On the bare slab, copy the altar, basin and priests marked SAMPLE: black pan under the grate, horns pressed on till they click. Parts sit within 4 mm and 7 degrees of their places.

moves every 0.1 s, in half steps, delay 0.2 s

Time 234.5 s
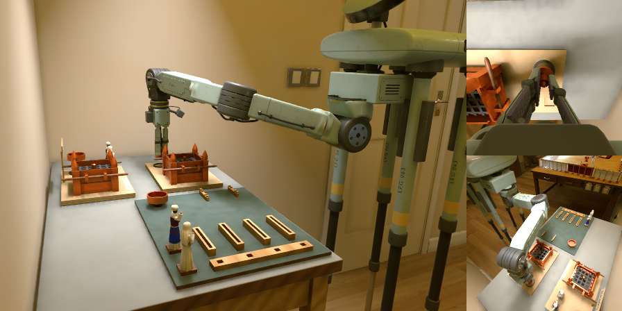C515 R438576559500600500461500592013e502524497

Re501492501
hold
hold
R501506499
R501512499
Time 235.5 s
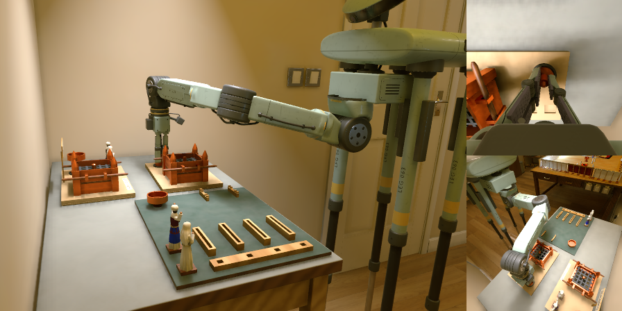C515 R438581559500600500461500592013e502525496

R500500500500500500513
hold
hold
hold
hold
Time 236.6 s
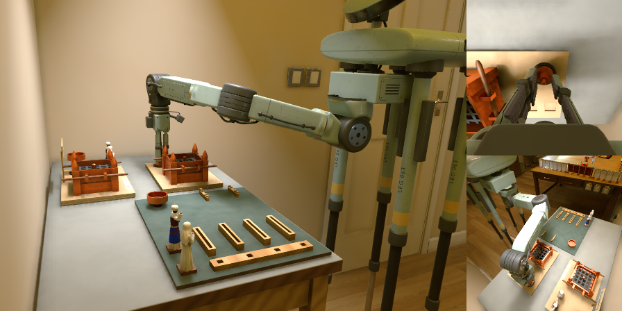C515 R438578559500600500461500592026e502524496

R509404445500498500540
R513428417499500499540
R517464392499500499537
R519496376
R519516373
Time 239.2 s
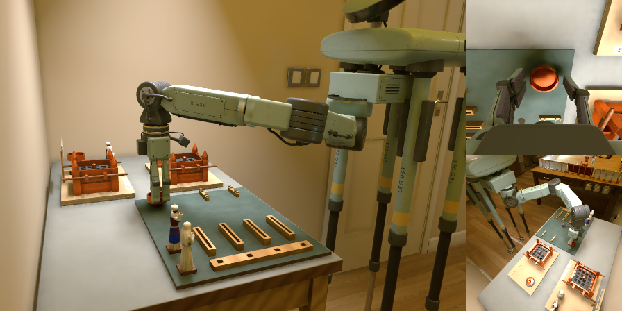C515 R452581471500600500460500591070e539528446

hold
hold
R500500500500498500473
hold
hold
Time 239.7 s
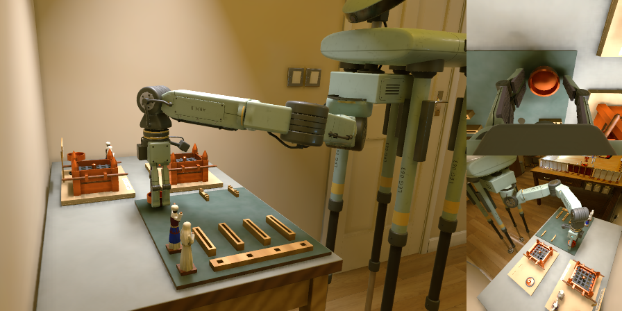C515 R452583471500600500459500591070e539529445

hold
hold
hold
hold
hold
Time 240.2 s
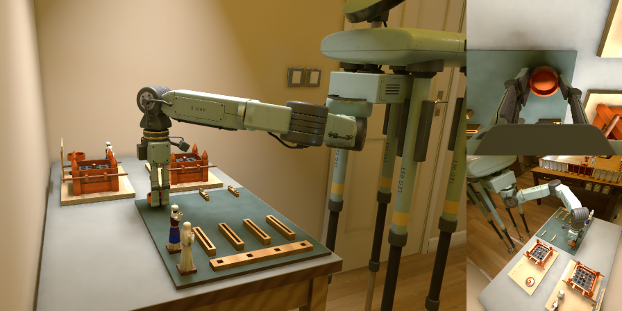C515 R452583471500600500459500591052e539529445

hold
hold
R500484500
R500466503
R496452525
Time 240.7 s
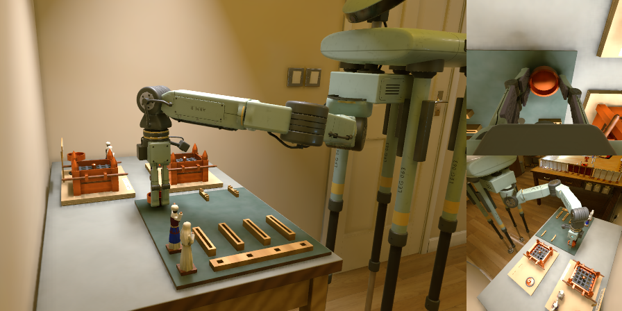C515 R452583471500600500459500591052e539529445

R491444555
R485444584499502499500
R482448607
R481458618
R481464621
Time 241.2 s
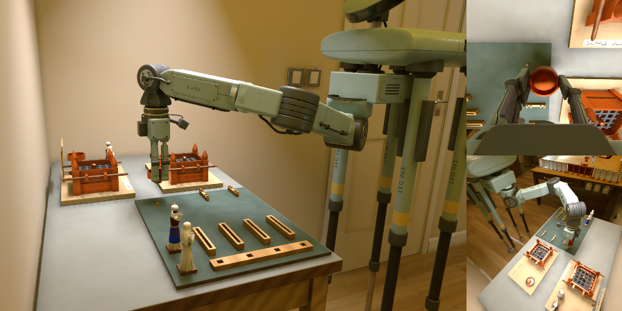C515 R450569485500600499459501591052e534523450

R481468624
R481468621501502501500
R481468621e456474573
R481470621e455480580
R480472625e453486590
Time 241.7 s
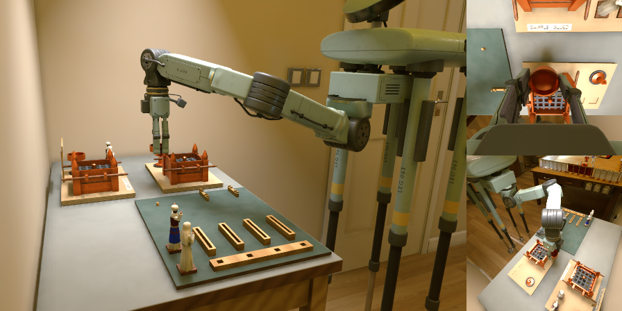C515 R444560518500600500460501592052e520516467

R480482620
R482502610
R483524600
R489550570
R493564545
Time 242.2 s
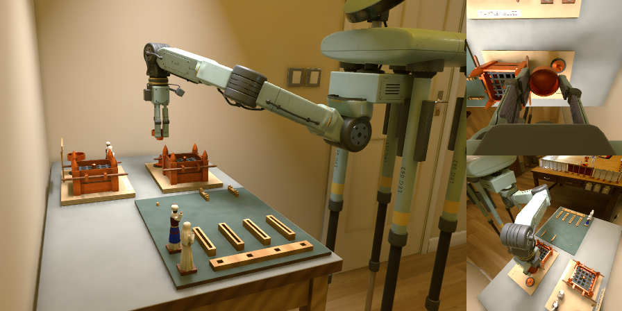C515 R439556550500600500460501592052e507513491

R496558523
R500544508
R501524501
hold
hold
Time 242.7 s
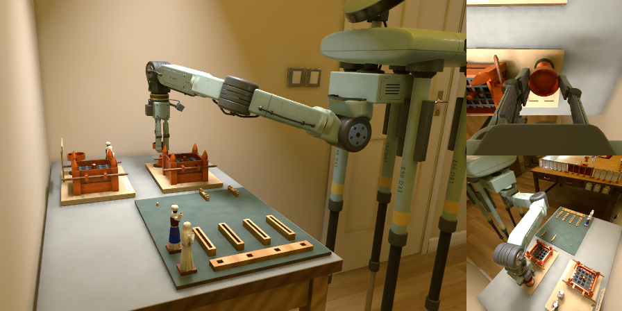C515 R438570559500600500460500592052e503520498

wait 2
R499504501
R499510501
R500514500
R500512500
R499510499
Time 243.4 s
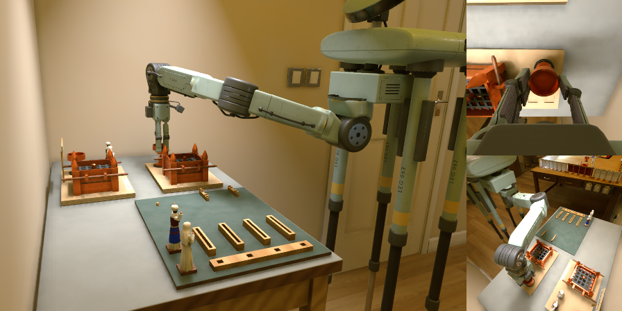C515 R437571559500600500460500592052e503521497

R500510500
R501508499
hold
hold
hold
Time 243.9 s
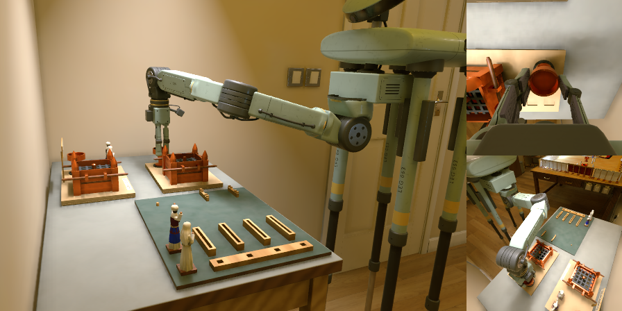C515 R438574559500600500460500592052e503522497

R500502500500500500512
hold
hold
hold
hold
hold
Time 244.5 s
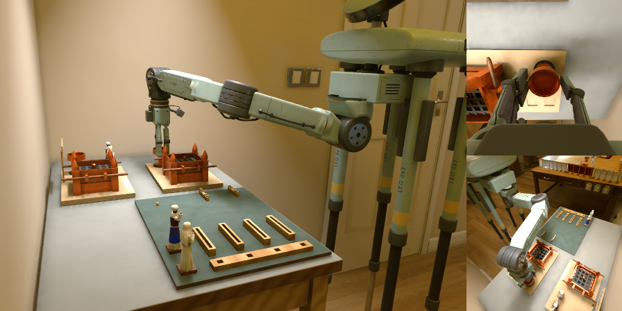C515 R438574559500600500460500592063e503522496

R500490500
R500474500
R500452497
R502432490500498500500
R509430462500490500482
